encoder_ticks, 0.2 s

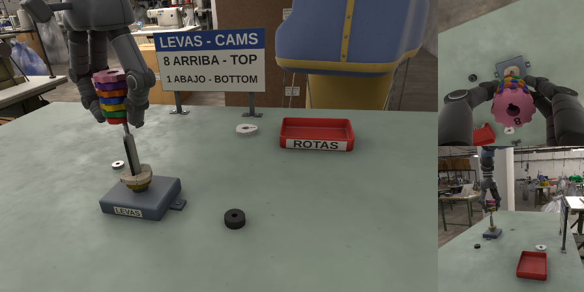R joints 117 17 -120 80 -73 29 -115, 890 -75 173, 0 0 -100, -7 -100 0, 44, tips 0 -32 176, 15 34 178, -15 34 178. Torso joints 623. Camera 1140 293 315, -70 -54 -46, -58 81 -8
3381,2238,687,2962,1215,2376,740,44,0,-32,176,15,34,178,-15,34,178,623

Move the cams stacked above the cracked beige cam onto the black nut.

3387,2236,689,2961,1209,2381,739,29,0,-23,174,15,27,176,-15,25,176,623
